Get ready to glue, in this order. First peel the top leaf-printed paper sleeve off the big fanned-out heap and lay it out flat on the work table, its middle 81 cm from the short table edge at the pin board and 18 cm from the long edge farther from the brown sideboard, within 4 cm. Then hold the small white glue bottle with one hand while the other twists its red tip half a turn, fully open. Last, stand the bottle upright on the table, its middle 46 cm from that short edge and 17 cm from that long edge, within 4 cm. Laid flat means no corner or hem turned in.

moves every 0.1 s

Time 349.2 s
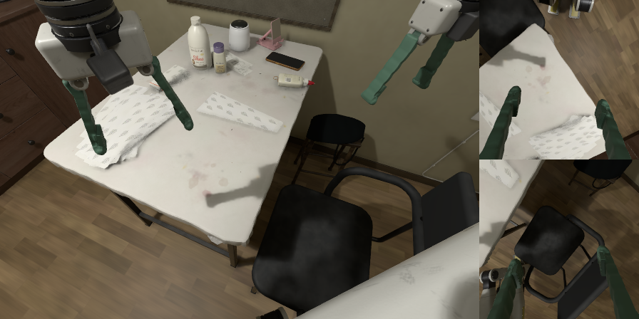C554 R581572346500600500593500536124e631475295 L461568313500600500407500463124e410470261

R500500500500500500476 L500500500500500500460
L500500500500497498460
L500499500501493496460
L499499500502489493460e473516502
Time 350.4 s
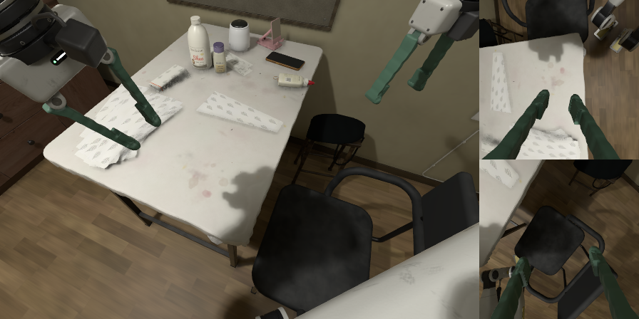C554 R581572346500600500593500536100e631475295 L460567313530595512444528422034e381488258

L499497500498485489500
L499498500498486489500
L499499501498486489500
L499499501497486488500
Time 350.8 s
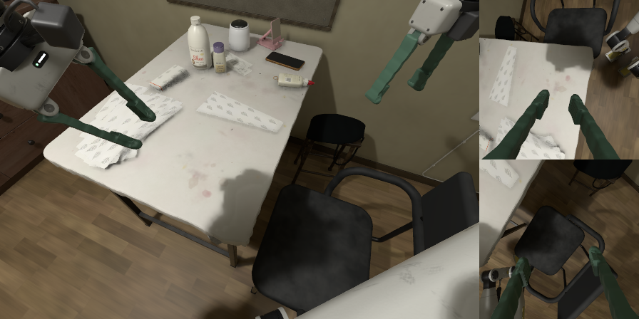C554 R581572346500600500593500536100e631475295 L460566313542589517468532411034e371496253

L499498501497486488500
L499498500496487488500
L499497500496487488500
L498498501496487488500
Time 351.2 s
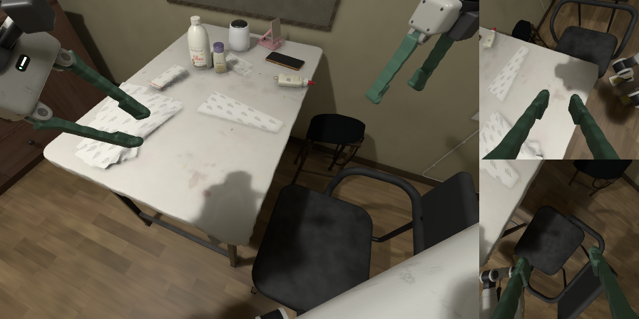C554 R581572346500600500593500536100e631475295 L459565314554582522493530405034e362504248

L498498501495488488500
L498498500494488488500
L499497500495489488500
L499498500496491490500
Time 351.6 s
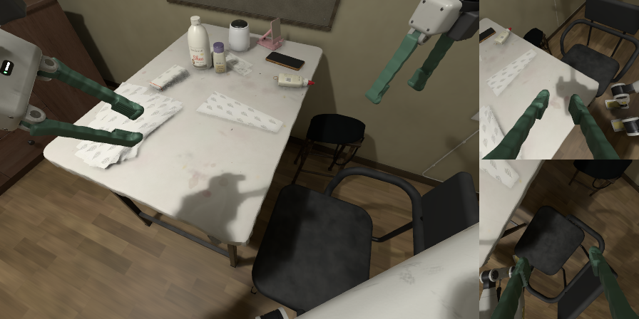C554 R581572346500600500593500536100e631475295 L458564314563573526515522404034e356513242

L499499501497493492500
L500499501498495495500
L500500500499498498500
hold
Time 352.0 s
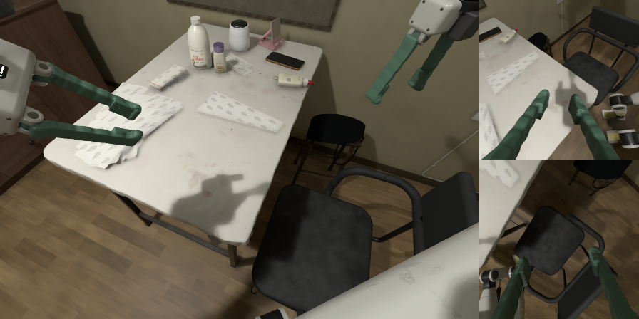C554 R581572346500600500593500536100e631475295 L458563314566570528521518404034e353516240

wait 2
R501500500
R502500501
R503500502501501501500
R504500503501501502500
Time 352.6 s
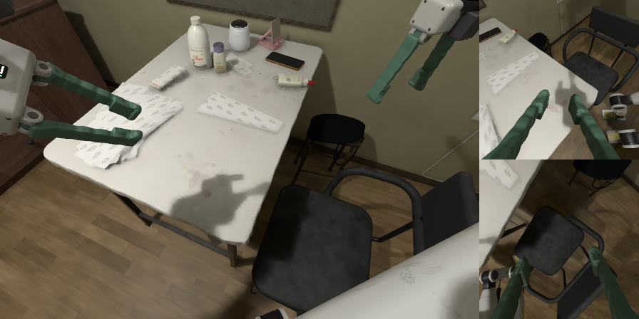C554 R582572346499600501593500536100e632476295 L458563314566570528521518404034e353516240

R506500504501501503500
R507500505502502503500
R508501505502502503500
R509501506502502504500e513508492
